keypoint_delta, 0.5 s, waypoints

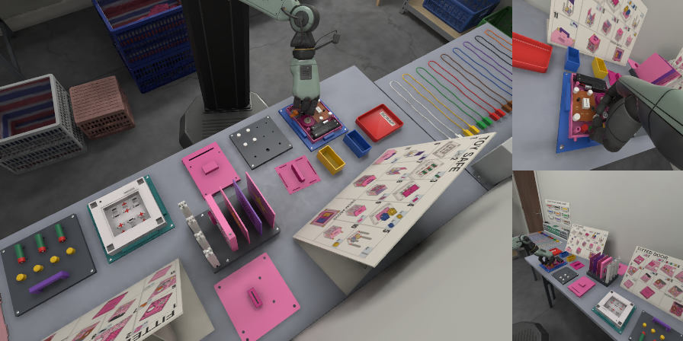R 174 745 606, 5 100 0, 2 0 -100, 0, tips 22 42 128, 25 67 129, 8 54 76, -14 51 67. Base. Camera 770, 1 89 45, 100 -1 0

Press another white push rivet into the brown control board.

R501496499498500506498501497t500499500i500501500m500499501r500500500 B500500500
